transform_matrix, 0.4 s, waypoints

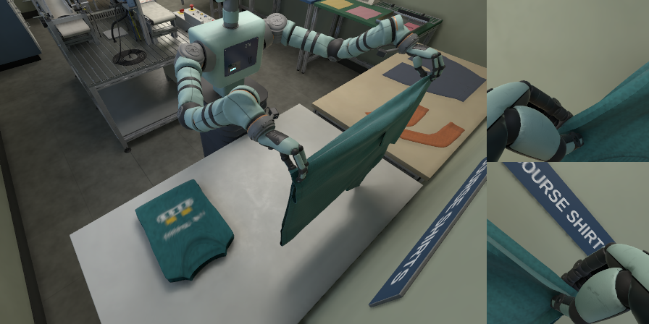R 724 -350 501, 59 0 -81, 81 0 59, 0, tips 14 35 103, 18 48 105, 4 48 105. L 724 266 501, 59 0 -81, -81 0 -59, 1, tips 13 -36 103, 17 -49 105, 4 -50 105. Base. Camera 884 -634 928, -48 39 -78, 63 78 0
right matrix: 0.004 0.808 0.589 0.724 1.000 -0.003 -0.003 -0.350 -0.001 0.589 -0.808 0.501; gripper: 0.000; thumb: 0.014 0.035 0.103; index: 0.018 0.048 0.105; middle: 0.004 0.048 0.105
left matrix: 0.003 -0.807 0.591 0.724 -1.000 0.000 0.004 0.266 -0.003 -0.591 -0.807 0.501; gripper: 0.001; thumb: 0.013 -0.036 0.103; index: 0.017 -0.049 0.105; middle: 0.004 -0.050 0.105
base: 0.000 0.000 0.000

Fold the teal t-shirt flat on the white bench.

right matrix: -0.002 0.872 0.489 0.677 1.000 0.002 0.000 -0.349 -0.001 0.489 -0.872 0.463; thumb: 0.017 0.061 0.089; index: 0.017 0.029 0.095; middle: 0.004 0.038 0.100
left matrix: 0.003 -0.869 0.495 0.678 -1.000 -0.003 0.001 0.267 0.000 -0.495 -0.869 0.462; gripper: 0.000; thumb: 0.016 -0.061 0.089; index: 0.016 -0.030 0.095; middle: 0.003 -0.039 0.100
